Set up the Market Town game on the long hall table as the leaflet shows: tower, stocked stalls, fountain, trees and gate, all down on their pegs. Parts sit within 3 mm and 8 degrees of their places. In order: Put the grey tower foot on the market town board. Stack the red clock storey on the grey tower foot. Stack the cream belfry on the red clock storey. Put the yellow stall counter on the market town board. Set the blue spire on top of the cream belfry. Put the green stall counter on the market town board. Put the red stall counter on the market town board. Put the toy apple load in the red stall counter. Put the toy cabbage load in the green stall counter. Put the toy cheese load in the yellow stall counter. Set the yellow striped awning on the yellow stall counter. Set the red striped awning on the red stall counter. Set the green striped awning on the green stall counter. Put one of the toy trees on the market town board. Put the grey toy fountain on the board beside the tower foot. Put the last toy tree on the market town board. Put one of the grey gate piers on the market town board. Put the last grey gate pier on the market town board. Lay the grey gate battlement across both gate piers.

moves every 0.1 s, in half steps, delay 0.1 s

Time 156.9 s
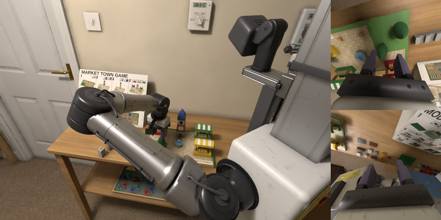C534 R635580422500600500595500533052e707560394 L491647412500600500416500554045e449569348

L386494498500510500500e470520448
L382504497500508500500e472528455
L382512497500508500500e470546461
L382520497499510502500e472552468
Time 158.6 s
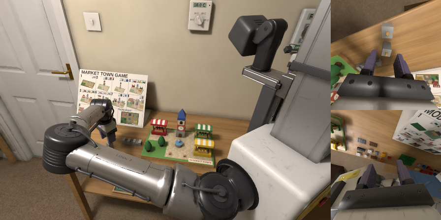C534 R634580422500600500595500533052e707560394 L433654410500600500424500565045e437585331

L500540500
L500542500500498500490
L500536500
L500524500500500500471
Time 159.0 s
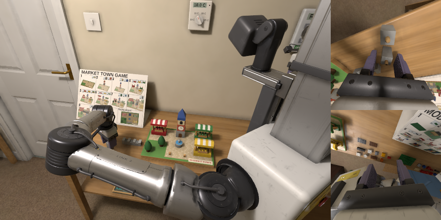C534 R634580422500600500595500533052e707560394 L433662411500600500424500565045e437589333

L500514500
hold
hold
L500486500
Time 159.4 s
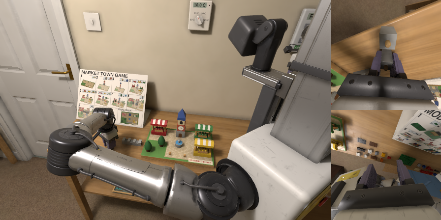C534 R634580422500600500595500533052e707560394 L433665411500600500424500565024e437591334

L504470498
L522452495500498500500
L546440492499494502490e504460485
L574438487500488500500e506454484
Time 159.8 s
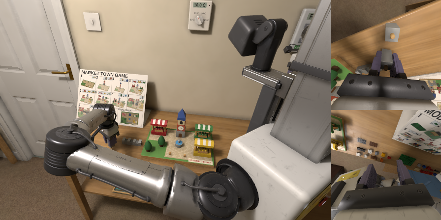C534 R634581422500600500595500533052e707560394 L436657410500600500423500564023e437588332

L595442484500484500500
L606450480498478499500
L609456480498474499500
L611464481498474499500
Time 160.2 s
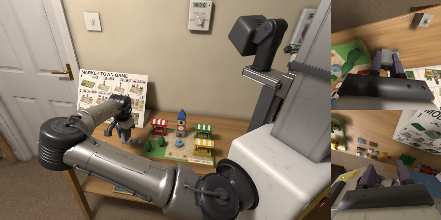C534 R634581422500600500595500533052e707560394 L456645406500600500415500553023e439579329

L615470479500474500500e519460518
L617480479500472500500e522460527
L617488479498472499500e524464536
L617504479500474497500e528472547
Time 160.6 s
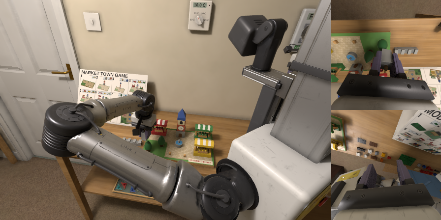C534 R634581422500600500595500533052e707560394 L481639402499600500406499534023e442571332

L612520480500476497500
L594544482498480499500
L573562488500486500500
L542562494
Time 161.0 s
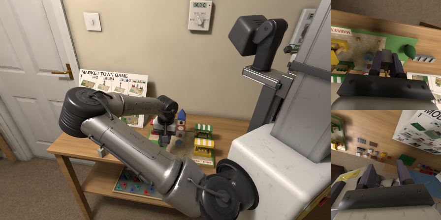C534 R634580422500600500595500533052e707560394 L502646398499600500402499519023e448567344

L518548497
L504526498
hold
hold
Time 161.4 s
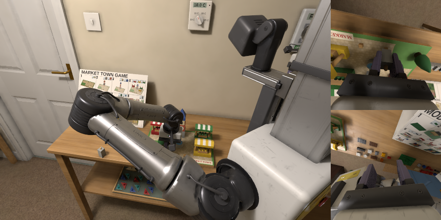C534 R634580422500600500595500533052e707560394 L506654398500600500401500517023e450571351

hold
L500506500
L502514501
L502518501e505504510
L502520501
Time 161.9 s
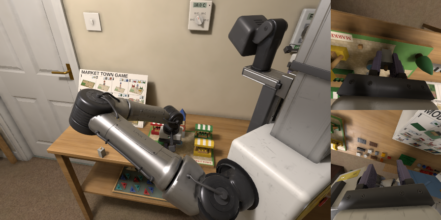C534 R634581422500600500595500533052e707560394 L507656398500600500402500517023e450572352

L500516500
L500516500
R502500501 L500510500
L500506500
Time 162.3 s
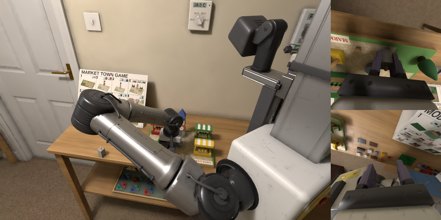C534 R634580422500600500595500533052e707560394 L507659398499600500402499517023e450573354

hold
hold
L500502500500498500512
hold
hold
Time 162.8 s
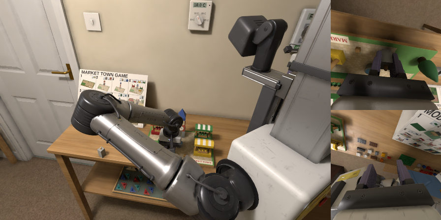C534 R635581422500600500595500533052e707560394 L507660398500600500401500517023e450574354

hold
hold
hold
L500490500
L500476500
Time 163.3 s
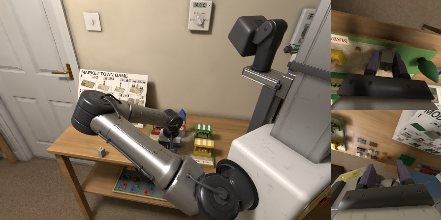C534 R635581422500600500595500533052e707560394 L507660398500600500401500516035e450574354

L498458499500502500509
L496444499
L473442501
L438450502500504500500e477484438
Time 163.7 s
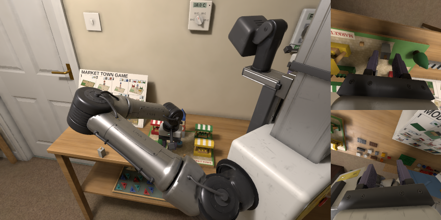C534 R635580422500600500595500533052e707560394 L506650398500600500402500518041e450570350

L405466503498510499500e467500427
L385482502500514500500e464518425
L377494503500518500500e466528429
L377502503499522502500e472530440
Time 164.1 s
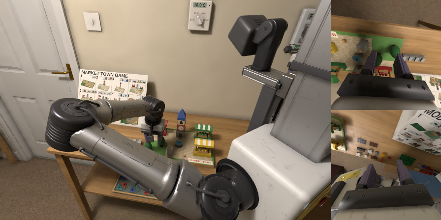C534 R635581422500600500595500533052e707560394 L485643398500600500403500525044e443570335

L375506504499522502500e474538447
L375510504502522501500e475552452
L374514503502522501500
L375520502499522502500
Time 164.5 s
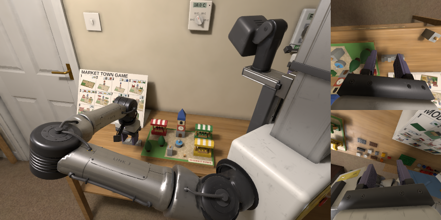C534 R635581422500600500595500533052e707560394 L458645399501600500409500541044e438578323

L380522503499518502500
L385524505502514501500
L405526503502510501500
L435524502
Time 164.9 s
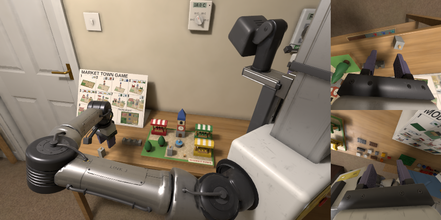C534 R635581422500600500595500533052e707560394 L433649399501600500415501552044e435585319

L463518503
R500500500 L485510503
hold
hold
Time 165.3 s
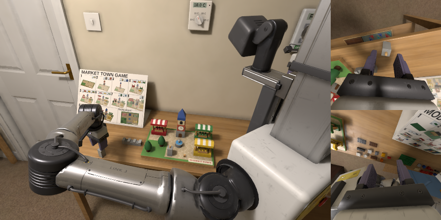C534 R635581422500600500595500533052e707560394 L426653399500600500415500553044e435588320

L502514501500498500500e502494504
L502528501500496500500e501502508
L502540501
L500544500500498500490
L500538500
